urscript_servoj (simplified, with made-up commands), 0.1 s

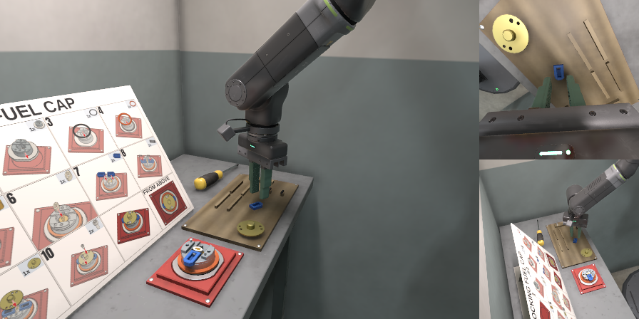R joints 1 49 82 0 49 -71, 591 -78 42, 0 0 -100, 94 -35 0, 24. Torso joints 469. Base. Camera 295 455 344, 51 -78 -35, -83 -56 2
servoj([0.0253, 0.8569, 1.4285, 0.0061, 0.8545, -1.2430])
rq_move(199)
set_torso([0.469])
set_base([0.000, 0.000, 0.0000])

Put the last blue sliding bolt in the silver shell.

servoj([0.0246, 0.8781, 1.4283, 0.0063, 0.8336, -1.2424])
